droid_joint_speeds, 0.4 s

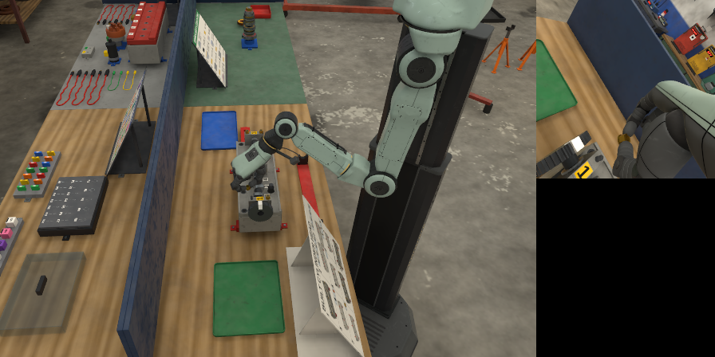R joints 70 -2 123 17 -86 -40, 294 -393 240, -8 -16 -98, 87 -49 1, 0, tips 22 42 128, 25 70 131, 8 53 76, -13 51 68. Torso joints 838. Base. Camera 1145 248 1247, -62 -41 -67, -56 83 2

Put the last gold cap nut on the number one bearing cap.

[0.30, 0.10, -0.26, 0.59, -0.31, -1.03, 1.00, 0.000, 0.000, 0.000, 0.000, 0.000, 0.000, 0.000, 0.000, 0.000, 0.000, 0.000, 0.000, 0.000, 0.000, 0.000, 0.000]
